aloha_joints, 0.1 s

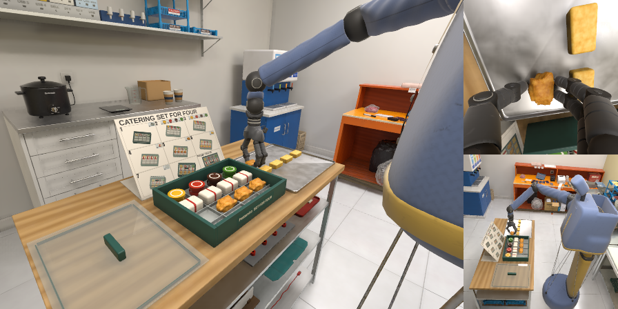R joints 88 45 -120 89 -60 0 -36, 773 -390 31, -2 0 -100, -98 18 2, 50, tips 0 -37 177, 15 35 178, -15 36 178. Torso joints 862. Base. Camera 132 407 471, 65 -66 -37, -71 -71 3
[1.537, 0.791, -2.091, 1.545, -1.041, 0.002, -0.630, 0.33, 0.000, -0.037, 0.177, 0.015, 0.035, 0.178, -0.015, 0.036, 0.178, 0.862, 0.000, 0.000, 0.000]

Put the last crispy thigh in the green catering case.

[1.519, 0.800, -2.066, 1.535, -1.050, -0.002, -0.511, 0.32, 0.000, -0.037, 0.177, 0.015, 0.035, 0.178, -0.015, 0.035, 0.178, 0.865, 0.000, 0.000, 0.000]
